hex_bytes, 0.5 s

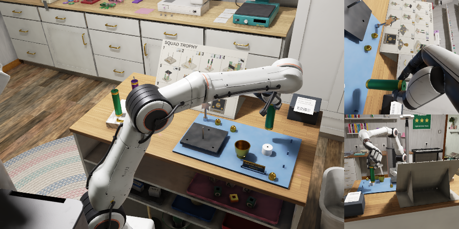R 338 679 965, 49 81 33, -56 0 83, 12, tips 22 43 176, 22 89 178, 10 64 89, -15 60 80, -31 59 73. Base. Camera 1650, -3 59 80, 100 5 0

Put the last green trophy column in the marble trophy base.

A0CC564A96E3818675FFF800800800800800800800800800800800800800800800800800800
